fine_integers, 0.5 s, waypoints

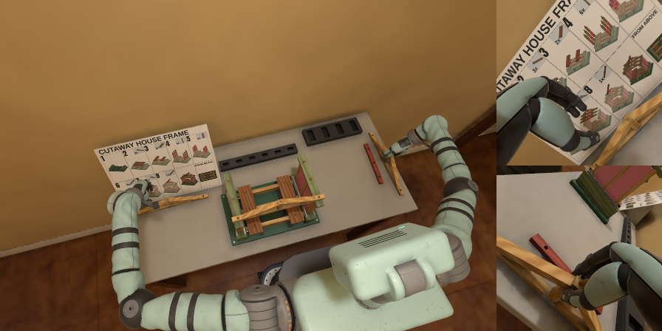R 474 -466 67, 0 0 -100, 0 100 0, 17, tips 14 26 105, 17 55 106, 4 55 105. L 511 527 192, -4 -2 -100, -100 8 4, 31, tips 13 -17 104, 18 -61 106, 3 -62 105. Base. Camera 88 247 1175, 41 -9 -91, -25 -97 -2
47369,-46630,6742,5,-31381,37,1676,1379,2574,10500,1748,5497,10567,386,5523,10522,51137,52653,19240,21039,-22718,-147,3145,1271,-1742,10445,1758,-6131,10558,327,-6163,10508,0,0,0

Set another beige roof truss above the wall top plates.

47382,-46641,6745,-146,-31390,-11,0,1361,4551,9999,1775,4299,10231,317,4293,10156,51106,52633,19270,21041,-22720,-153,3155,1245,-1749,10458,1754,-6127,10560,327,-6230,10488,46,82,1
